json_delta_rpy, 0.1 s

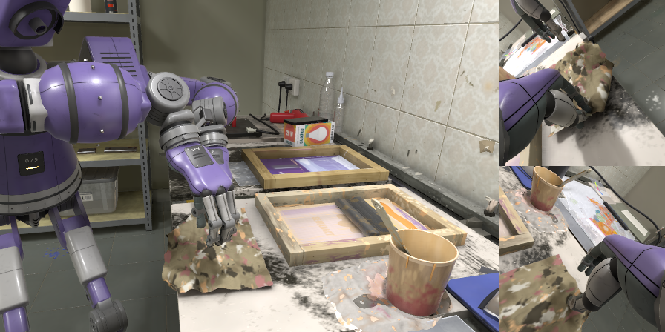R 549 180 92, 2 0 -100, 100 7 2, 46, tips 15 16 124, 21 77 126, 4 77 125, -12 77 122. L 382 281 23, 0 1 -100, -91 42 1, 0, tips 16 -50 122, 24 -56 125, 5 -38 120, -10 -43 55. Camera 986 -98 387, -73 59 -34, 62 79 3

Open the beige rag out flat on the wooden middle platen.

{"right": {"position": {"x": 3.9, "y": 7.8, "z": -9.1}, "rotation": {"roll": -0.1, "pitch": 0.1, "yaw": 0.2}, "grip": 0.41, "middle": {"middle_x": 0.0, "middle_y": -1.0, "middle_z": -0.5}}}
